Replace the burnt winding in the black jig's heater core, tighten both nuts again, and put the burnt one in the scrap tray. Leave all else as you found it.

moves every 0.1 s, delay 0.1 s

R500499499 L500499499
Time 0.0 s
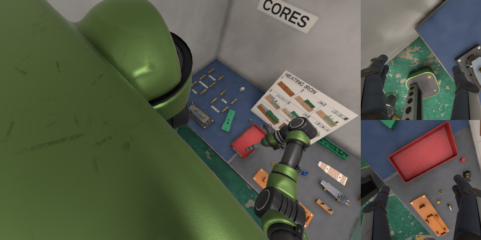C563 R607700313505599511596492528126t500425646i512574647m488574647e572634241 L470707392500599511600500498126t500575645i512426647m488426647e480656304 E563563

E490500
E465500
R499499498 L499499498 E432500
E400500
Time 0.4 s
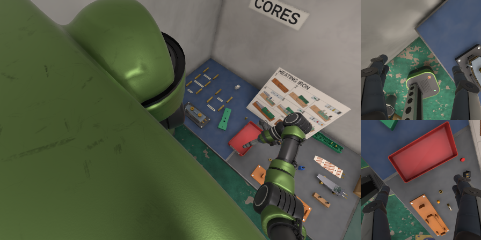C563 R601700321504599512593492535126t500425646i512574647m488574647e571633247 L459707389499599511600500505126t500575645i512426647m488426647e475656303 E559563

E381500
E379500
E395500
E427500
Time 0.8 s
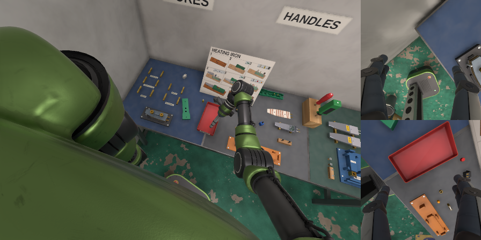C563 R550700358498599512566492574126t500425646i512574647m488574647e558634278 L392707352494599509586500551126t500575645i512426647m488426647e447656284 E531563

hold
hold
hold
hold
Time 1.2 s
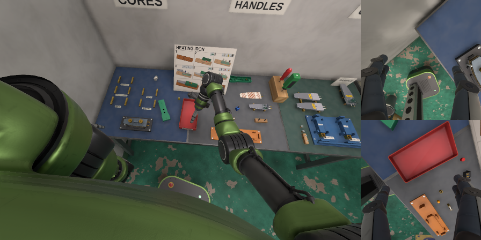C563 R526700366496599512551492586126t500425646i512574647m488574647e548634289 L372707330493599508575500566126t500575645i512426647m488426647e439656273 E520563

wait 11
R501500500502500500500 L501499499501501501500t500499500i500501500m500501500
R500500507508501501500 L505498501502508505500t500491500i500509500m500509500
R500500517514502502500 L509497503504517510500t500488500i500512500m500512500
R500500534514504502500 L515495506506528517500t500489500i500511500m500511500
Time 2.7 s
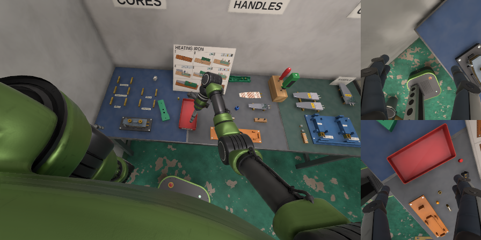C563 R526700367495599516551488585126t500425646i512574647m488574647e548634288 L373707330490599510578502563122t500570646i512431647m488431647e440656272 E520563

R501500547512505502500 L519494508507537523500t500489500i500511500m500511500
R501500545519505503500 L522493510507541527500t500489500i500511500m500511500
R501501533529504505500 L523494511505542528500t500489500i500511500m500511500
R500502518539503506500 L523493510504542529500t500489500i500511500m500511500
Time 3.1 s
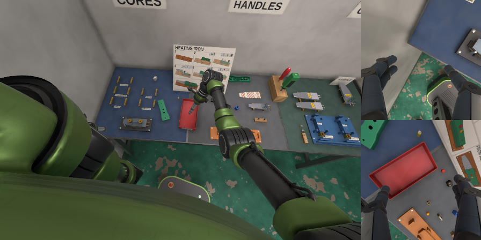C563 R526700382494594534556475579126t500425646i512574647m488574647e549630292 L378705333472593525594521527094t500556646i512445647m488445647e448657268 E520563

R500501509543502506500 L523492509502542531500t500489498i500511497m500511497
R501499504540501505500 L524492509499543531500t500489494i500511493m500511493
R501499502533501504500 L524493511496543531500t500488488i500512487m500512487
R501500502522500503500 L524495513491543529500t500488485i500512486m500512486
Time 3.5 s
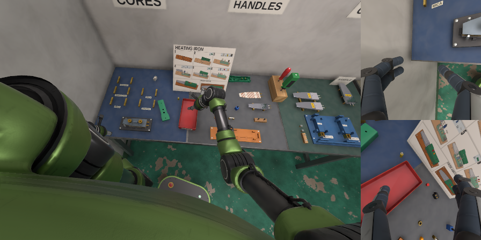C563 R525700388490568572560446559126t500425646i512574647m488574647e551644274 L385703338458579544582554482066t500542642i512459643m488459643e458657261 E520563

L524497515487543528500t500489489i500511490m500511490
L524498515483543526500t500489494i500510495m500510495
L524499514482543526500t500496499i500503499m500503499
L524500513481542526500t500497500i500502500m500502500
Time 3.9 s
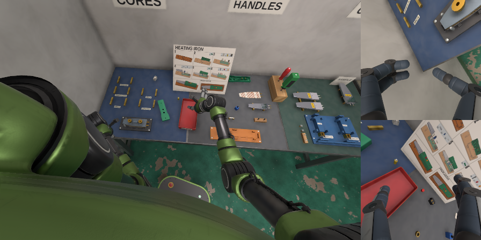C563 R525701389489557581561440551126t500425646i512574647m488574647e552648267 L393702343458573554541568440039t500529630i512473631m488473631e461656255 E520563

L524501512482542526500t500494497i500504498m500504498
L524502513483542526500t500485492i500511496m500511496
L524504514483542526500t500498499i500502500m500502500
L524506514481543524500t500503502
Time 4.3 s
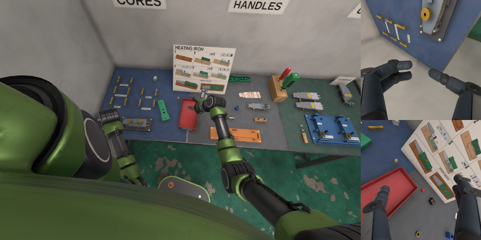C563 R525701389489557581562440551126t500425646i512574647m488574647e552648267 L401702348464573558485557419023t500519626i512479628m488479628e459656251 E520563

L523507514478543522500
L522507514475543517500
L521508514472542514500t500501501
L520507514470542510500
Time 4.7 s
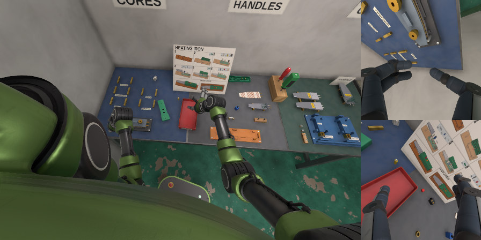C563 R525701389489557581562440551126t500425646i512574647m488574647e552648267 L409705353475580554434527429032t500525629i512476630m488476630e456656251 E520563

L519507513469542507500
L519507514469543503500
L519507514469543500500
L518508514470543497500
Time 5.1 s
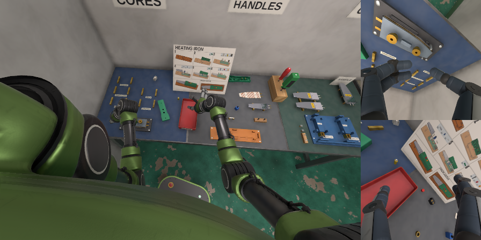C563 R525701388489557581562440551126t500425646i512574647m488574647e552648267 L416708358490595530406501466032t500525629i512476630m488476630e453657260 E520563

L517509513471542496500
L513511509479531496500
L508511504488518497500
L503508500
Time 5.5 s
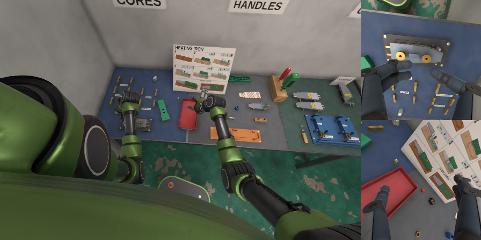C563 R525701388489557581562440551126t500425646i512574647m488574647e552648266 L422712361501600502400500509032t500525629i512476630m488476630e451657272 E520563

hold
hold
hold
hold
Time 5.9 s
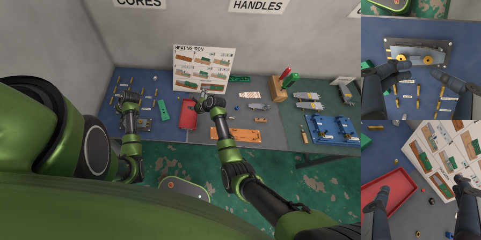C563 R525701388489557581562440551126t500425646i512574647m488574647e552648266 L422714362502600500401502512032t500525629i512476630m488476630e451657274 E520563

hold
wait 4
R501498497 L501498498
hold
hold
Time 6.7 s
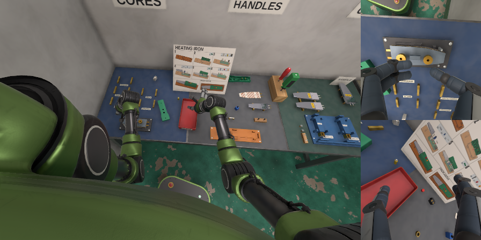C563 R525700388489557581562440551126t500425646i512574647m488574647e552648266 L422714361502600500401502512032t500525629i512476630m488476630e451657274 E520563

L501499498
hold
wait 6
R502499498500501500500 L501499499 B500500501
R503499498 L503499500 B500500502
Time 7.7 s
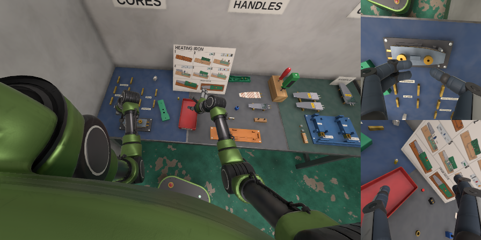C563 R525700388489557581562440551126t500425646i512574647m488574647e552649266 L422714361502600500401502512032t500525629i512476630m488476630e451657273 E520563

R505499498 L504499501500501500500 B501500504
R506499497500501500500 L505499501 B501500505
R508499497 L506499502500502500500 B501500506
R509500496500502500500 L508499502 B500500507
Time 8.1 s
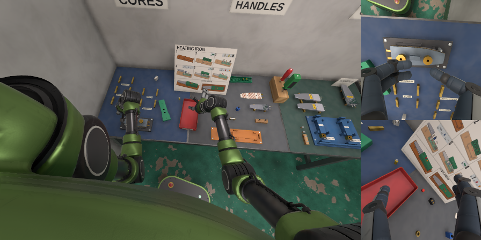C563 R527700388490557581562440550126t500425646i512574647m488574647e552649265 L424714362502600500401502513032t500525629i512476630m488476630e451657274 E520563

R511499495 L510499503500502500500 B501500508
R512499494500503500500 L511499503500502500500 B501500509
R514499494 L512499504500503500500 B501500510
R515499495500503500500 L513499504500503500500 B501500512
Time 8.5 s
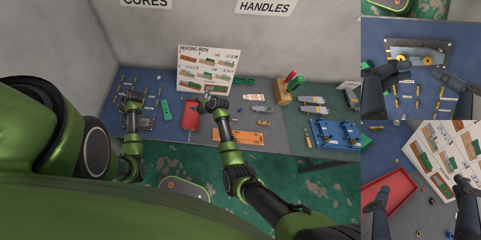C563 R530700386492558581563440549126t500425646i512574647m488574647e553650264 L427714363502600500401502515032t500525629i512476630m488476630e452657275 E520563

R516499494501503500500 L514499504501503500500 B502499513
R517500493501504500500 L515499504501503500500 B502499514
R519500492500504500500 L516499505500504500500 B502500514
R520499491500504500500 L518499505500504500500 B502500515
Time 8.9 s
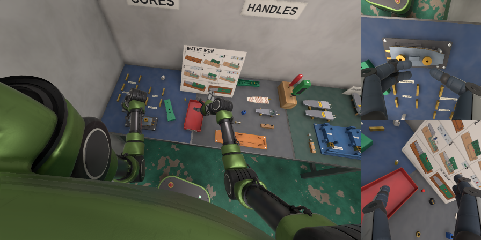C563 R536700384495557582565440546126t500425646i512574647m488574647e554651261 L431714365502600500402502519032t500525629i512476630m488476630e452656275 E520563

R520499490500504500500 L518499506500504500500 B502500516
R521499490500504500500 L519499506500504500500 B502500518
R523499489500504500500 L520499506500504500500 B502500518
R524499489500505500500 L522499506500505500500 B502499519
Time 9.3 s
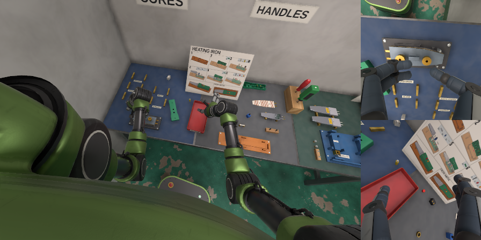C563 R543700382498557582567440543126t500425646i512574647m488574647e556652257 L437714367501600500403501524032t500525629i512476630m488476630e453656277 E520563

R525500487500505500500 L523499506500505500500 B502500520
R525499487500505500500 L524498506500505500500 B503500521
R526499486500505500500 L524499505500505500500 B503500521
R526499486500506500500 L525500505500505500500 B503499522
